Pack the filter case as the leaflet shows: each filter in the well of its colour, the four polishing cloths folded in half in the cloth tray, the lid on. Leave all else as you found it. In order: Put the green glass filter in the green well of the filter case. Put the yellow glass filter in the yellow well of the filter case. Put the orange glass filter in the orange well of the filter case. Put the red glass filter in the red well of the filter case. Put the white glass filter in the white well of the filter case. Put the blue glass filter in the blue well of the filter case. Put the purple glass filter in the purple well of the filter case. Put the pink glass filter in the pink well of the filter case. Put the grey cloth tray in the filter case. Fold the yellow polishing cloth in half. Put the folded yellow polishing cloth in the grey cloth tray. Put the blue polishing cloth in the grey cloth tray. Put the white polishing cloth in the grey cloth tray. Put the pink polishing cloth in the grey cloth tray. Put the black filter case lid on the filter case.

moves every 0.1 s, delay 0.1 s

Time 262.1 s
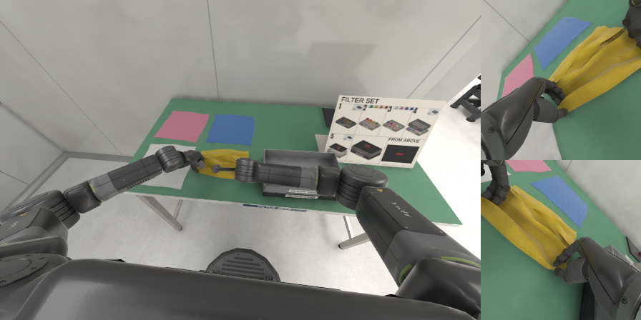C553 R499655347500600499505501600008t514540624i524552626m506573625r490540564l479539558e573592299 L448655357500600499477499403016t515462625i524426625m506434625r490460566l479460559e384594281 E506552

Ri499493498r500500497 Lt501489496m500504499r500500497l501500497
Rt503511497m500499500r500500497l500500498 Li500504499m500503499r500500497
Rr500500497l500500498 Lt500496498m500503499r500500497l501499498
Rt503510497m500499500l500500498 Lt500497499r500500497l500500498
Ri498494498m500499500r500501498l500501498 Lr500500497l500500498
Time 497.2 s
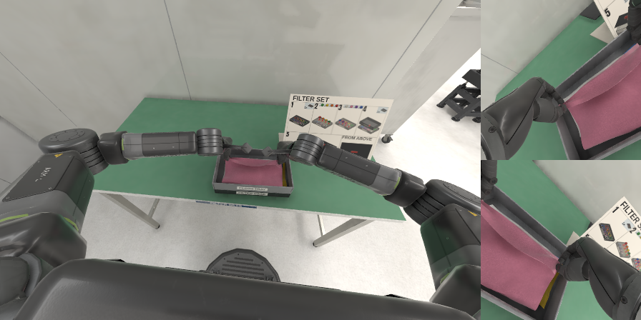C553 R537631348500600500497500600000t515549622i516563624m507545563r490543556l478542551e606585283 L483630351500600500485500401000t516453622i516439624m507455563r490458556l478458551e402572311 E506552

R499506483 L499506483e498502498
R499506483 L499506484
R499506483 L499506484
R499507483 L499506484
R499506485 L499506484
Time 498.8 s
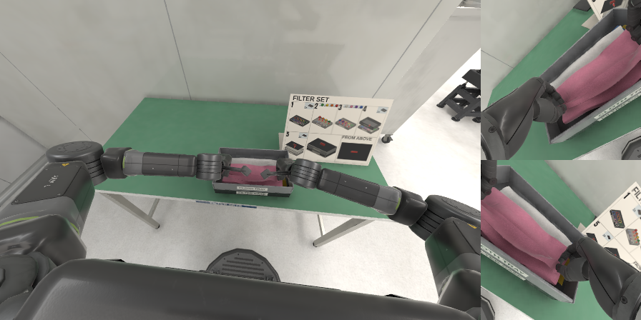C553 R536641336500600500497500600000t516549622i516563624m507545563r490543556l478542551e608591276 L483640340500600500485499401000t516453622i516439624m507455563r490458556l478458551e401579307 E506552

hold
hold
L499499499
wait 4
R500495502 L500495502
R500491504 L500491504
R500486507 L500486507
R500483508 L500484508e501489504
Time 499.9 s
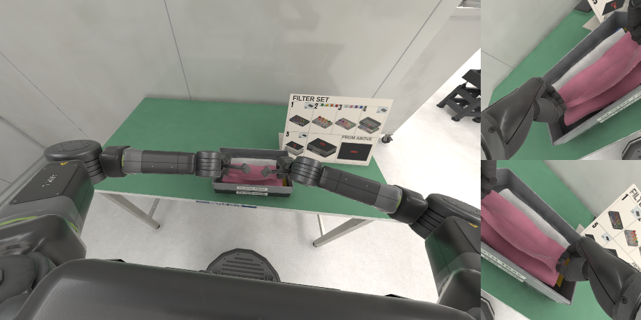C553 R536640337500600500497500600000t515549622i516563624m507545563r490543556l478542551e608590277 L482638341500600500485500401000t516453622i516439624m507455563r490458556l478458551e400578308 E506552

R500481510 L500482510501500500500e501487505
R500482510 L501482510
R501483510e500490508 L501483510
R501483510 L501483510
R501483511 L500483511
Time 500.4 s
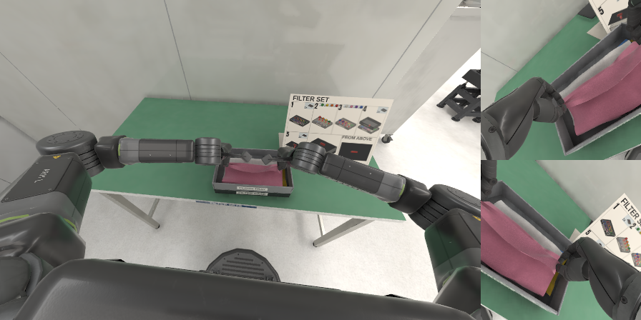C553 R536631342500600500497500600000t515549622i516563624m507545563r490543556l478542551e608586280 L483630346500600500485500401000t516453622i516439624m507455563r490458556l478458551e401573310 E506552

R500484512 L500484512
R501484512 L501484512
R501484512 L501484512
R501484512 L501484512
R500484512 L500484513
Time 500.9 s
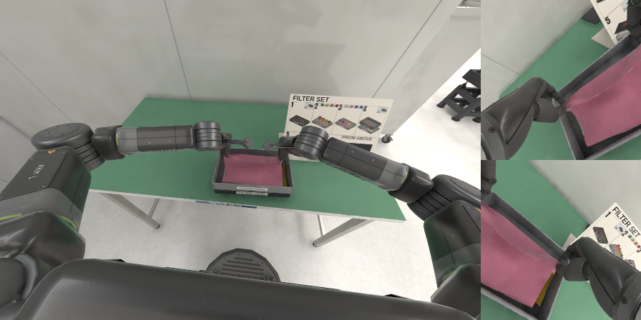C553 R537624349500600500497500600000t515549622i516563624m507545563r490543556l478542551e607582284 L483622352500600500485500401000t516453622i516439624m507455563r490458556l478458551e401569311 E506552

R500485512 L501486512
R500487512 L501487511
R501489512 L501488511
R501489511 L500489511
R501492511 L500492511
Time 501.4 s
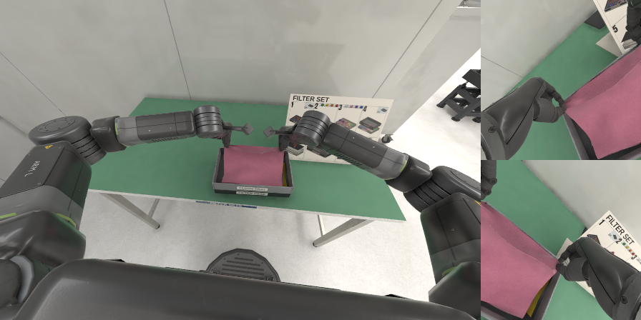C553 R537618355500600500497500600000t515549622i516563624m507545563r490543556l478542551e605579287 L484616359500600500485500401000t516453622i516439624m507455563r490458556l478458551e403566312 E506552

R500496511 L501496512e504495503
R500503510 L501503510
R500508509 L500508509
R501512507 L500511507
R501511507 L500511507
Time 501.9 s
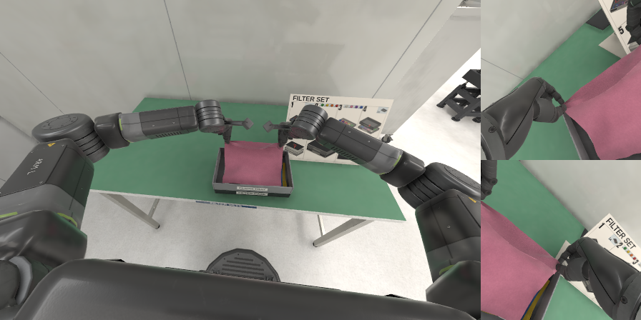C553 R537619361500600500497500600000t515549622i516563624m507545563r490543556l478542551e602579289 L484617364500600500485500401000t516453622i516439624m507455563r490458556l478458551e405565314 E506552

R501510506e498501501 L500510505
R500508505 L500508505
R500504502 L500505502
hold
L500499499
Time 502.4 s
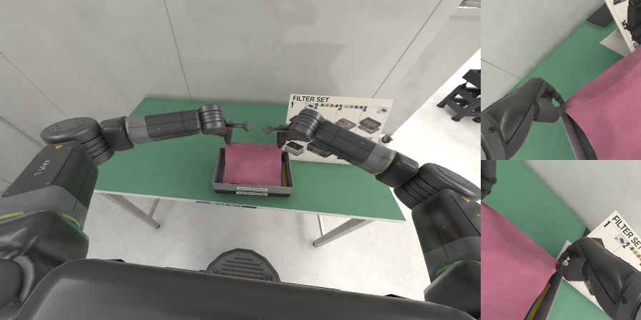C553 R538623363500600500497500600000t515549622i516563624m507545563r490543556l478542551e601580290 L484622367500600500485500401000t516453622i516439624m507455563r490458556l478458551e406567314 E506552

hold
R500499499
hold
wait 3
R499500496 L500500496
R499501493 L500501493
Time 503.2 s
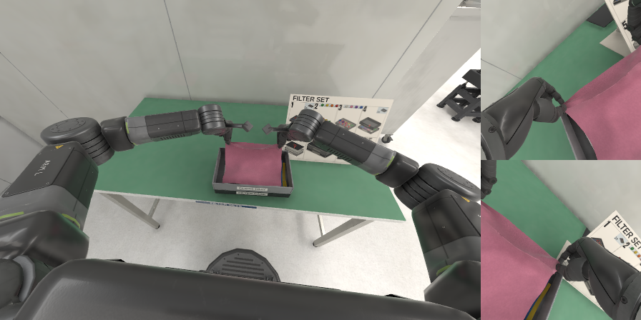C553 R538623363500600500497500600000t515549622i516563624m507545563r490543556l478542551e601580290 L484622367500600500485500401000t516453622i516439624m507455563r490458556l478458551e406567314 E506552

R500503491 L499503491
R500503491 L499503491500499500500
R500503491 L499503491
R500503491 L500503491
R500503491 L500503490
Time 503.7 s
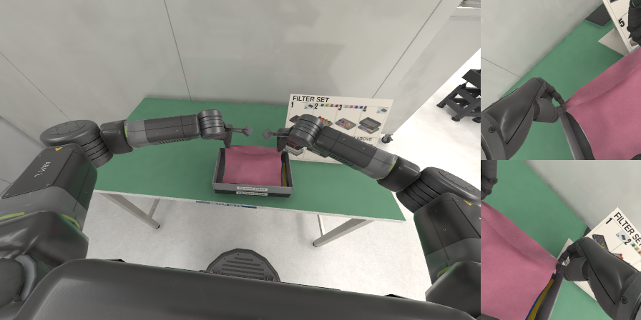C553 R537625359500600500497500600000t515549622i516563624m507545563r490543556l478542551e602581288 L484623363500600500486500401000t516453622i516439624m507455563r490458556l478458551e405569313 E506552

R499503490500499500500 L500503490
R500503490 L499503491
R500504490 L499503491
R500504491 L500503491
R500504492 L500504491
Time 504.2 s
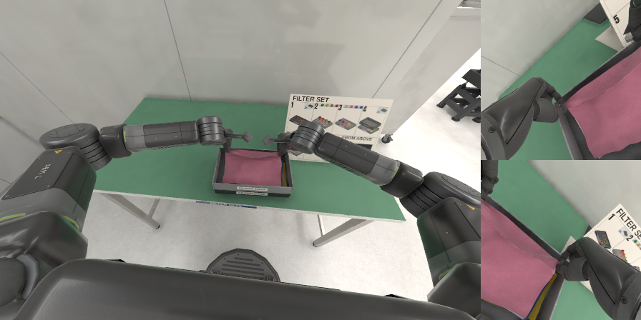C553 R537627355500600500496500600000t515549622i516563624m507545563r490543556l478542551e604583286 L484625359500600500486500401000t516453622i516439624m507455563r490458556l478458551e404570312 E506552

R499503491 L499504491
R499504491 L499504491
R499504491 L499504491e497499499
R499504491 L500504491
R499503491 L500503491
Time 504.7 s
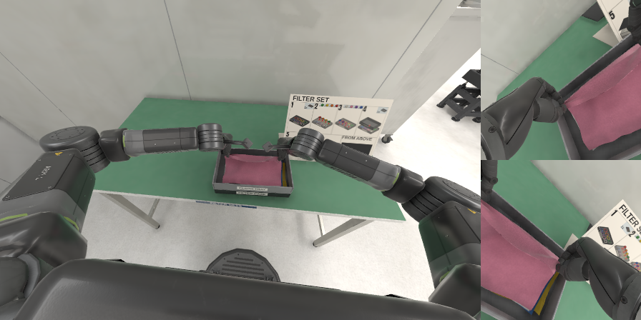C553 R537629352500600500497500600000t515549622i516563624m507545563r490543556l478542551e605584284 L483628355500600500486500401000t516453622i516439624m507455563r490458556l478458551e403571311 E506552

R500504491 L500504491
R500505491 L499504491
R500505491 L499504491
R499504492 L499504492
R499504492 L500505492
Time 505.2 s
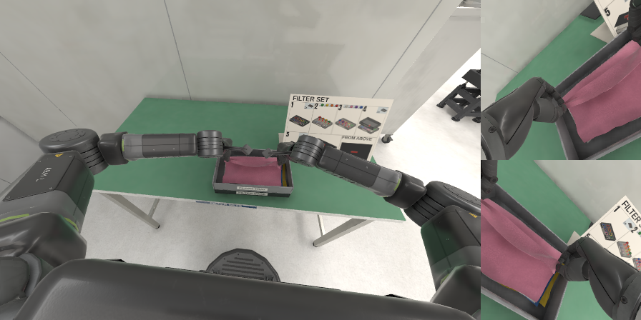C553 R537632347500600500497500600000t515549622i516563624m507545563r490543556l478542551e606586282 L483630351500600500486500401000t516453622i516439624m507455563r490458556l478458551e402572311 E506552

R499505492 L500505492
R500506492 L500506491
R500505492 L499505492
R499505492 L499506492
R499505492e502500498 L499506493
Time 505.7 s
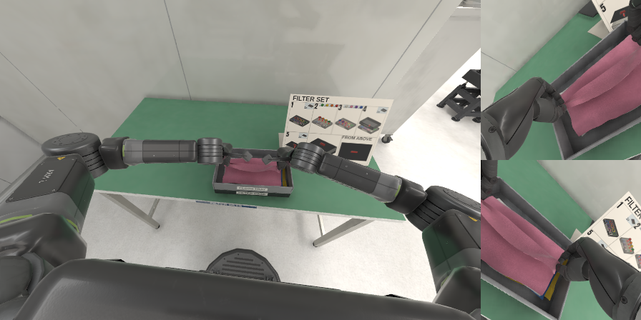C553 R537635344500600500497500600000t515549622i516563624m507545563r490543556l478542551e607587280 L483633348500600500486500401000t516453622i516439624m507455563r490458556l478458551e402575310 E506552

R499506492 L499506492
R500506494 L499505493
R500506494 L500506494
R500506495 L500506496
R500506496 L500506496
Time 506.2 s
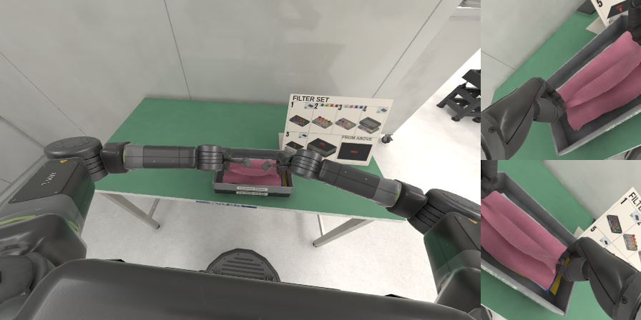C553 R536638341500600500497500600000t515549622i516563624m507545563r490543556l478542551e608588279 L483637345500600500486500401000t516453622i516439624m507455563r490458556l478458551e401577309 E506552

R500505497 L500505497
R500505497 L500505497
hold
hold
hold
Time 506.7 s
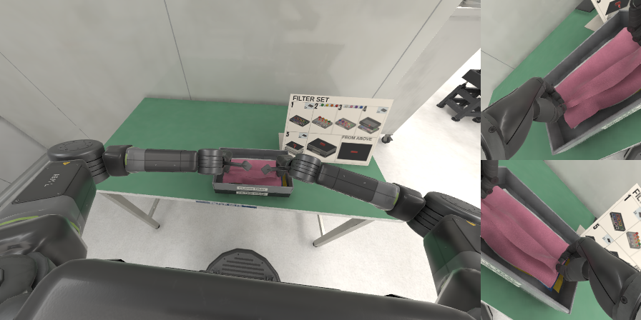C553 R537641340500600500497500600000t515549622i516563624m507545563r490543556l478542551e608590278 L483639344500600500486500401000t516453622i516439624m507455563r490458556l478458551e401578308 E506552

R499499498 L499499498
R499498496 L499499496
R499498495500501500500 L499499495
R500498495 L499499495500501500500
R499499495 L499499495
R499499496 L499499495t501486494
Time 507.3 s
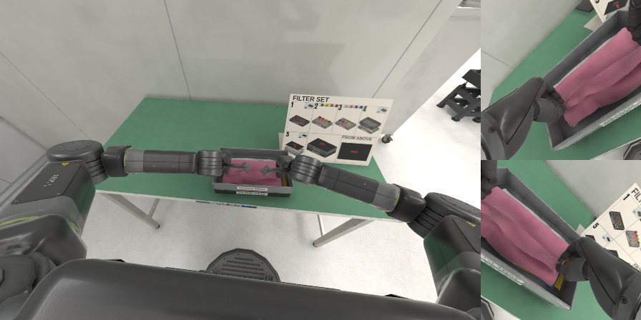C553 R536641338500600500497500600000t515549622i516563624m507545563r490543556l478542551e608590277 L483639342500600500485500401000t516453622i516439624m507455563r490458556l478458551e401579308 E506552

R500499496t501505497i501491497m500499503r500499502l500499501 L499499496t500495497i501510496m500500502r500501502l500501501
Rt500487501i500501500m500499506r500498506l501498506 L500499497t499512501i500498500m500501504r500502506l501502505
R500499497t500474502i499508501m500498508l501498505 L500500497t499524502i499490501m499501509l500501505
Rt499473502i498511502m500500505l500499503 Lt499524502i499487502m500501505l501501506
R499499497t499484501i499508501r500500502l500500502 L500499497t500515501r500500502
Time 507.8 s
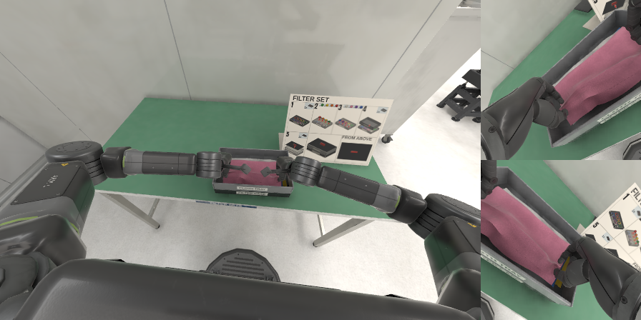C553 R536641337500600500497500600009t516531624i516567625m507543570r490541561l479539556e608590277 L483639341500600500485500401010t515470624i515433625m506456569r490460561l478460556e400579307 E506552

Rm499500502r500500502 Lt500505500i500497500m500500502r500500502l501501503
R500500497m499500504l501500502 L499499497m500500504r500500502
Rm500500502r500500502 Lr500500502l500500501
R500499497m500500502r500500502l500500502 L500500497r500500502
R499499497i500499500
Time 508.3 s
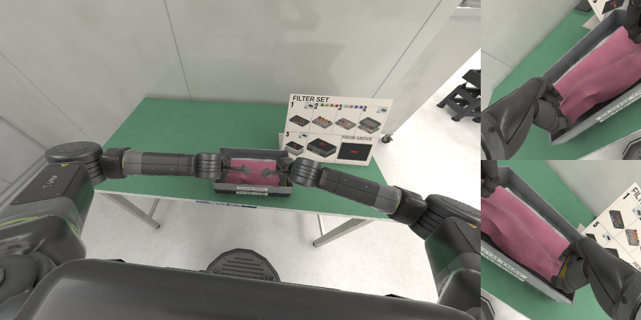C553 R536641337500600500497500600023t515521624i515573625m506543573r490541564l479539558e608590276 L482640340500600500485500401022t515479624i515427625m507456573r490460564l479461559e400579307 E506552

Rr500500501 L500499497
R500499498
R500496498l501500500 L499496498e500495502
R500493499 L500493499
R500488500 L500488500
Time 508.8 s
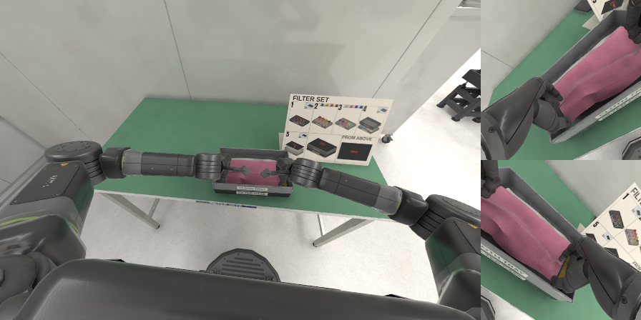C553 R536640336500600500497500600022t515521624i515573625m506543574r490541566l479539559e609590276 L482639340500600500485500401022t515479624i515427625m507456574r490460566l479461560e400579307 E506552

R500483500 L500483500
R500478501 L500478502
R500475503 L500476502
R501474504e501487508 L500474503
R500475504e501486508 L500475503
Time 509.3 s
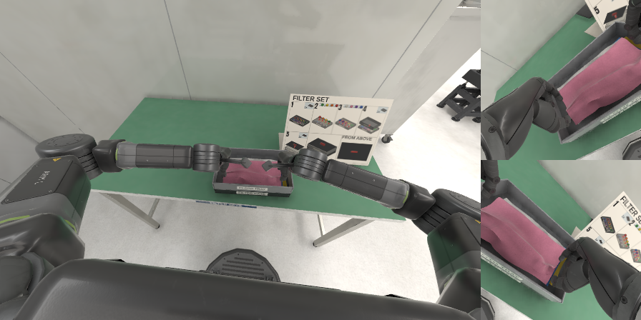C553 R536631337500600500497500600022t515521624i515573625m506543574r490541566l479539559e609587278 L482630341500600500485500401022t515479624i515427625m507456574r490460566l479461560e400574309 E506552

R500479502 L500479503
R500484501 L500484502
R500491500 L500491500
hold
hold
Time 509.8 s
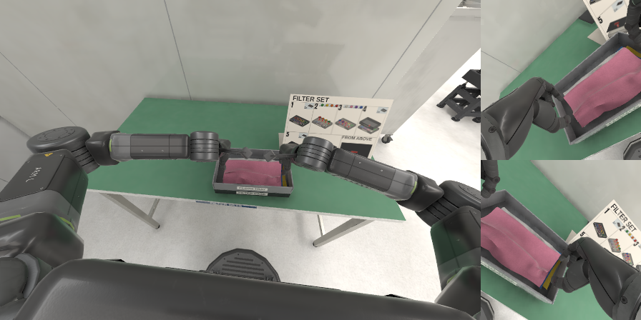C553 R536624338500600500497500600022t515521624i515573625m506543574r490541566l479539559e609583281 L482622342500600500485500401022t515479624i515427625m507456574r490460566l479461560e399570310 E506552

hold
R500495500500501500500 L496498499
R500490500500502500500 L491497498
R501480501501504500500 L483495497
R501473501501506500500 L476493496500499500500
R501464501500508500500 L467490495e472488481
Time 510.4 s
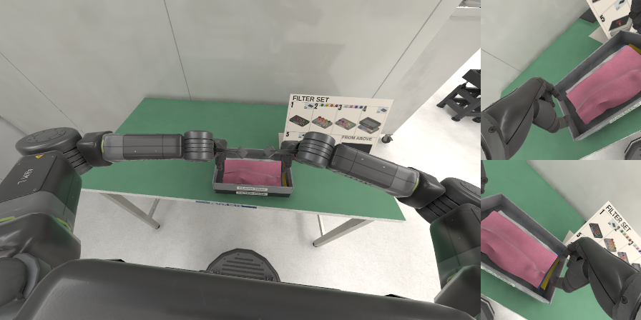C553 R537619339500600501501499600022t515521624i515573625m506543574r490541566l479539559e609582282 L478621341500600500485500401022t515479624i515427625m507456574r490460566l479461560e396569308 E506552

R501458502500509500500 L462489494500498500500e467485476
R502454502500510500500 L459488494
R503453502500510500500 L457488494
R503454502500510499500e491472518 L458488494500499500500
R503455503500510499500e493463517 L460488494
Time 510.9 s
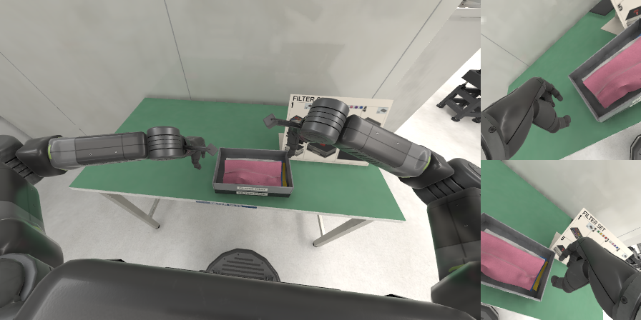C553 R538598340499600501518500598022t515521624i515573625m506543574r490541566l479539559e606574289 L459616339500600500487500401022t515479624i515427625m507456574r490460566l479461560e380563295 E506552

R503460502500509500500e496460512 L465489494500499500500
R503466501500508500500e497464508 L471490495
R502477500500505500500e497474505 L480493496500499501500
R501485501500503500500e498481503 L488496498
L495498499
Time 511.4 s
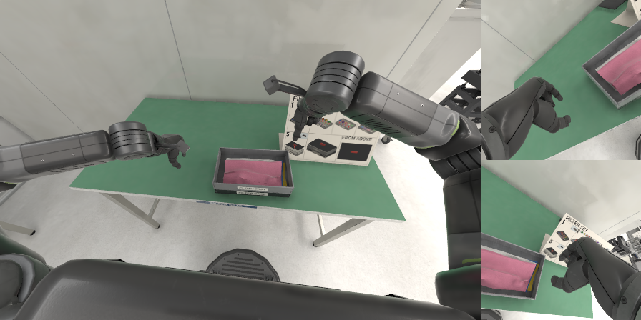C553 R539581341500600501530499595022t515521624i515573625m506543574r490541566l479539559e604557295 L444612337500600500489500401022t515479624i515427625m507456574r490460566l479461560e370558280 E506552

hold
R502500499
hold
hold
hold
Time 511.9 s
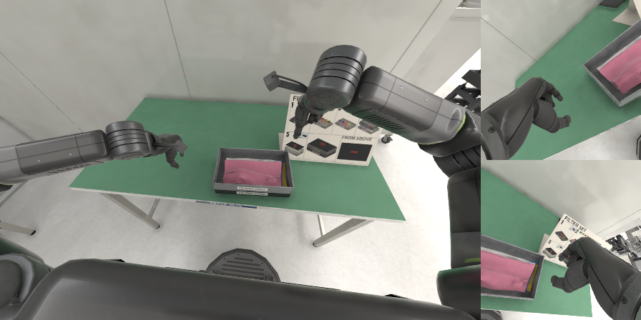C553 R539580342500600501531499595022t515521624i515573625m506543574r490541566l479539559e604555295 L443612337500600500489500401022t515479624i515427625m507456574r490460566l479461560e369558278 E506552

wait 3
Ri500501500
Rt500493501i501510502m499501511
Rt500481502i502521502m499512533
Rt500472499i506527499m499542546
Rt501476497i506520497m501554536
Rt501485497i506511497m501544515
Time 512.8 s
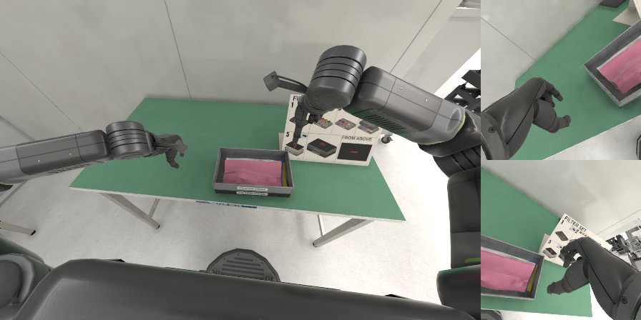C553 R539580342500600501531499595071t515498625i520598626m505569619r490541566l479539559e604555294 L443612337500600500489500401022t515479624i515427625m507456574r490460566l479461560e369558278 E506552

Rm501524502
Rm501512499
Ri500501500
E492500
E469497
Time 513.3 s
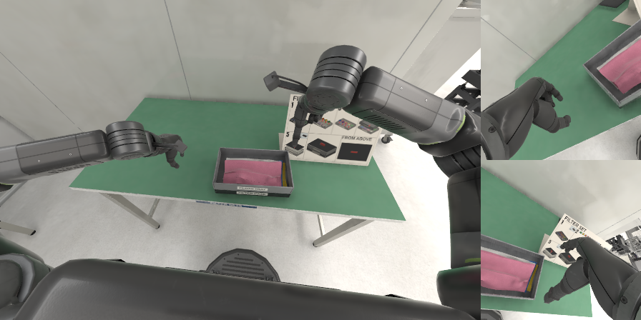C553 R539580342500600501531499595096t515487623i524606624m507606625r490541566l479539559e604555295 L443612337500600500489500401022t515479624i515427625m507456574r490460566l479461560e369558278 E506552

E435494
E403491
E382489
E379488
E395490
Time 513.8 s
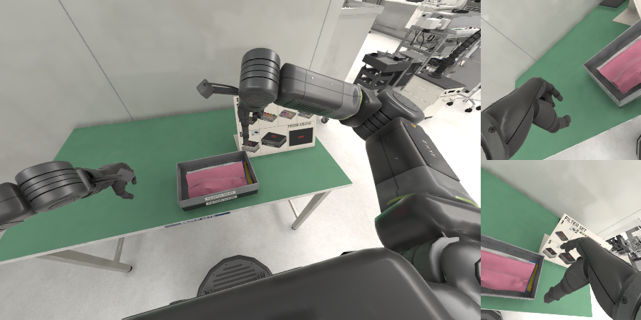C551 R493581349500600501491499600096t515487623i524606624m507606625r490541566l479539559e571555331 L406613307500600500529500404022t515479624i515427625m507456574r490460566l479461560e361559224 E483550

E428493
hold
hold
L502499500
hold
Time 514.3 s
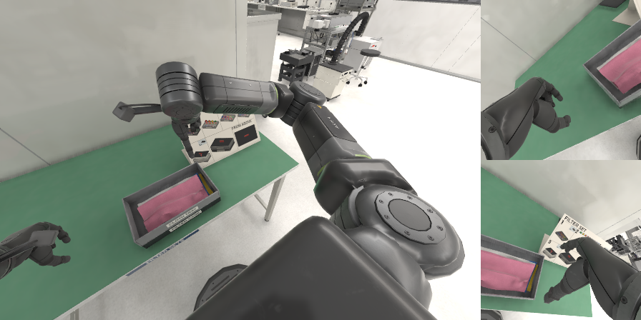C549 R457582342500600501461499592096t515487623i524606624m507606625r490541566l479539559e537556348 L387613275500600500557500418022t515479624i515427625m507456574r490460566l479461560e369559183 E465548

hold
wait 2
B500498501
B499493502
R502500500 B498486503
L503498501500500500500 B496478505
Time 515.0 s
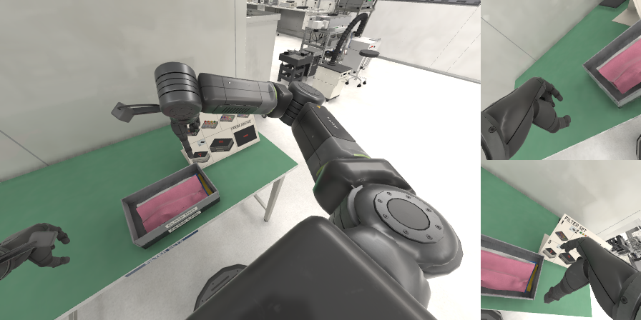C549 R457582342500600501461499592096t515487623i524606624m507606625r490541566l479539559e537556349 L388613275500600500557500418022t515479624i515427625m507456574r490460566l479461560e370559183 E465548

B495471507
B494465509
B494459510
B493453512
R501499500 B493448513
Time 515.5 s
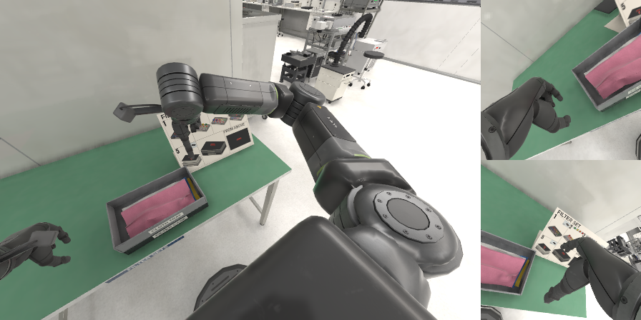C549 R457582342500600501461499592096t515487623i524606624m507606625r490541566l479539559e536556348 L388613276500600500557500418022t515479624i515427625m507456574r490460566l479461560e367559183 E465548

B492443514
B491439515
B490435516
B490432517
B490430517
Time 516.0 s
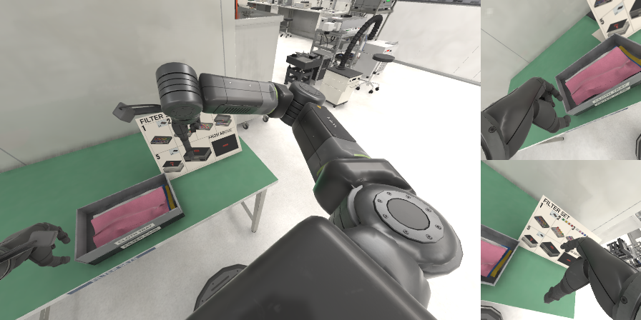C549 R457582342500600501461499592096t515487623i524606624m507606625r490541566l479539559e535556347 L387613276500600500557500418022t515479624i515427625m507456574r490460566l479461560e366559182 E465548

B490428518
B489426519
B489427519
R502499500 B490428518
B490428517
